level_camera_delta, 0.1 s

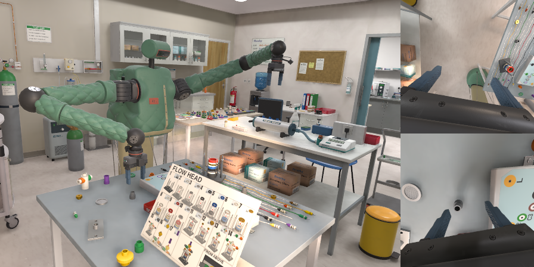R -283 558 1312, 1 100 0, 61 0 80, 76. L 457 95 1791, 0 100 0, -73 0 -69, 110. Base. Camera 642, 1 23 97, 100 -5 0

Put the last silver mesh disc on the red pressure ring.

R446514464500505501500 L499500500 B500500500
